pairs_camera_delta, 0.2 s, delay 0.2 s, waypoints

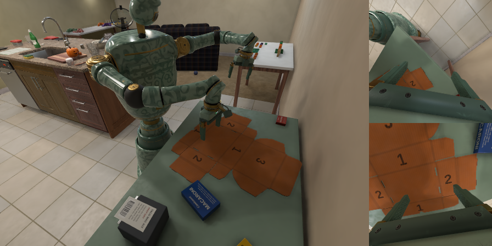R 118 33 780, 4 80 60, -64 48 -59, 110. L 342 -293 1098, -12 81 57, 99 4 15, 110. Base. Camera 638, -5 -80 -60

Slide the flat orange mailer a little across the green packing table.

R: position x=+0 y=+0 z=+0 | L: position x=-29 y=+139 z=-56 rotation rx=-11.8 ry=+50.9 rz=+39.7 | base forward=+0 left=+0 turn_left=+0.0
